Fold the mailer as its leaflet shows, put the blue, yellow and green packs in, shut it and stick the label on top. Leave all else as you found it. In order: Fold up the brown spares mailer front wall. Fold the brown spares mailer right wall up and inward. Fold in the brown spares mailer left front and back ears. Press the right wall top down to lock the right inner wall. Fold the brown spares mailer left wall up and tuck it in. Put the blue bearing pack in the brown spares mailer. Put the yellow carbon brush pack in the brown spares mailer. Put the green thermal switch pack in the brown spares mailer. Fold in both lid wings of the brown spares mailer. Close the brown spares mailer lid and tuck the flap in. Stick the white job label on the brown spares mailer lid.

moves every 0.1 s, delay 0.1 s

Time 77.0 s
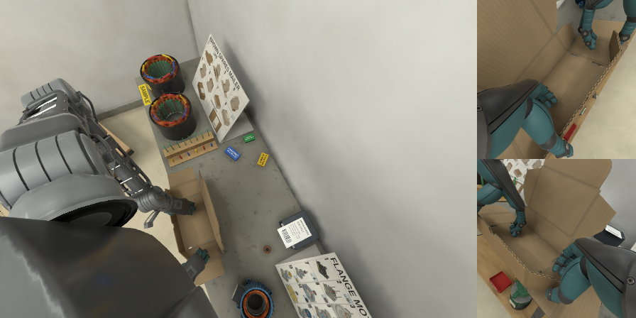C568 R453721236489597522574493566033t515522625i521570626m504570625r488571622e476632137 L431721279466594500406466501082t515501624i521402625m504405625r488405622e389599327 E555569

R504500530500501507500 Li502493499
R496500530500503506500t501503500
R488500527498505507500 Li502493500
R483500523495505507500 Lt499499500i502494499
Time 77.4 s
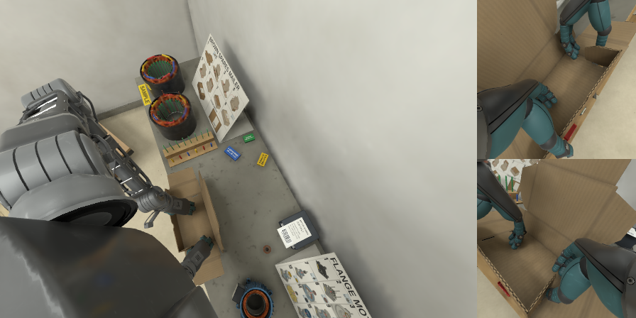C568 R454721248480595522576501565033t514522625i521570626m504570625r488571622e474634144 L431721279466594500406466501082t515501624i521403625m504406625r488405622e389599327 E555569

R481500515492504510500t501502499 Li502494499
R480500508491502512500e493500517 Lm500493499
R488500502493500508500
R496500500497499503500t501499500
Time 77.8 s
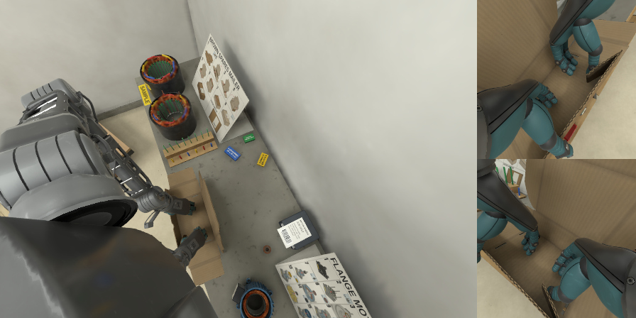C568 R446721255468593515578517560029t515526624i521570626m504570625r488571622e469634154 L431721279466594500406466501082t515502624i521404625m504405625r488405622e389599327 E555569

Rt501498501 Li502495499m500495500
Rt501497501
Rt501497501
R501500498 Lm500496501
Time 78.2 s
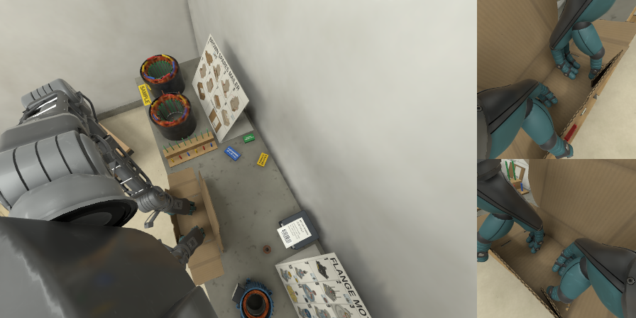C568 R445721255465593512577521560030t515525624i521570626m504570625r488571622e469634155 L432721279466594500406466501083t515502624i522404625m504404625r488405622e389599327 E555569

Rt500497500 Li501495500
Lt499498501
R506496498500501498500
R515489497502503494500 Li501495499m500496500
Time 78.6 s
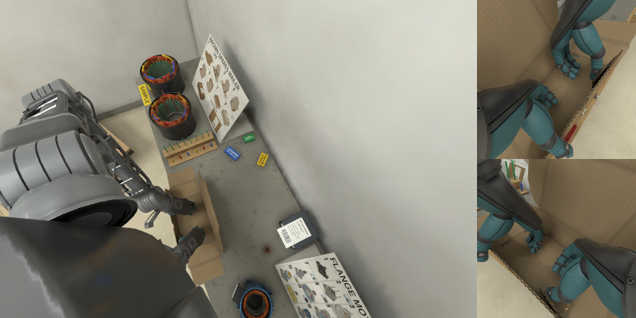C568 R445721255465593512577521560032t516523624i521570626m504570625r488571622e469634154 L432721279466594500406466501082t515502624i522405626m504404625r488405622e389599327 E555569

R521478492502505489500 Lt500496500i500498499m500499500r500504500
R519467485501506486500 Lt501490501i499503500m500502500
R517468475500506487500 Lt501484501i499506501m500504500
R518481463500504490500 Lt501488501
